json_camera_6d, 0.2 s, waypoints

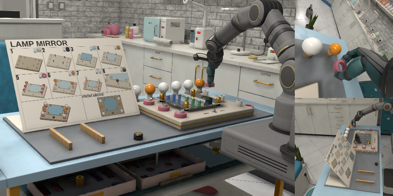R 276 -64 1636, -4 97 24, 22 -23 95, 34, tips 13 14 104, 20 60 106, 5 60 105. Base. Camera 1234, 4 -97 -24
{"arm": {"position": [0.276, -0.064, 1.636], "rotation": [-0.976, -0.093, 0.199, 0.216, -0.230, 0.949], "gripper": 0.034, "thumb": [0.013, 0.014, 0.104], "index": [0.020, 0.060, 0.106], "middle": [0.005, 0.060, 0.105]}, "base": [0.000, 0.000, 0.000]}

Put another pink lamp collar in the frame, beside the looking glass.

{"arm": {"position": [0.265, -0.100, 1.583], "rotation": [-0.999, -0.039, -0.019, -0.009, -0.245, 0.969], "gripper": 0.019, "thumb": [0.014, 0.030, 0.101], "index": [0.019, 0.051, 0.104], "middle": [0.005, 0.053, 0.103]}, "base": [0.000, 0.000, 0.000]}
